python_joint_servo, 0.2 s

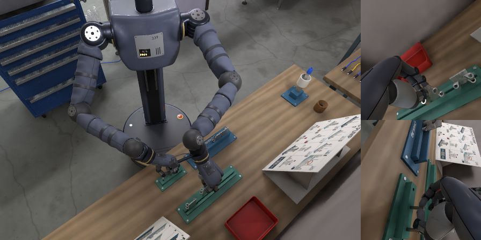R joints 51 24 -57 81 75 -49 -73, 622 -9 43, 52 16 -84, -16 98 8, 0, tips 17 36 105, 19 55 107, 7 44 68, -10 41 60, -21 40 55. L joints 78 14 -80 62 37 -79 76, 728 110 118, 6 3 -100, -90 -44 -7, 0, tips 15 -40 124, 23 -53 125, 6 -52 125, -10 -40 61, -21 -39 55. Torso joints 691. Camera 1023 -75 1051, -55 14 -82, 22 98 1
right.servo_j([0.883, 0.421, -0.995, 1.413, 1.313, -0.852, -1.270])
right.gripper.move(0.000)
right.move_thumb(0.017, 0.036, 0.105)
right.move_index(0.019, 0.055, 0.107)
right.move_middle(0.007, 0.044, 0.068)
right.move_ring(-0.010, 0.041, 0.060)
right.move_little(-0.021, 0.040, 0.055)
left.servo_j([1.358, 0.242, -1.392, 1.079, 0.637, -1.387, 1.331])
left.gripper.move(0.000)
left.move_thumb(0.015, -0.040, 0.124)
left.move_index(0.023, -0.053, 0.125)
left.move_middle(0.006, -0.052, 0.125)
left.move_ring(-0.010, -0.040, 0.061)
left.move_little(-0.021, -0.039, 0.055)
torso.move(0.691)

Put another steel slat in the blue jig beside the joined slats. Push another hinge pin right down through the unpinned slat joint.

right.servo_j([0.895, 0.424, -0.993, 1.428, 1.310, -0.865, -1.250])
right.move_thumb(0.017, 0.038, 0.106)
right.move_index(0.019, 0.054, 0.107)
right.move_middle(0.007, 0.044, 0.067)
left.servo_j([1.371, 0.357, -1.393, 1.311, 0.660, -1.493, 1.393])
left.gripper.move(0.001)
left.move_thumb(0.017, -0.060, 0.116)
left.move_index(0.022, -0.045, 0.121)
left.move_middle(0.005, -0.042, 0.119)
left.move_ring(-0.010, -0.040, 0.058)
left.move_little(-0.021, -0.039, 0.054)
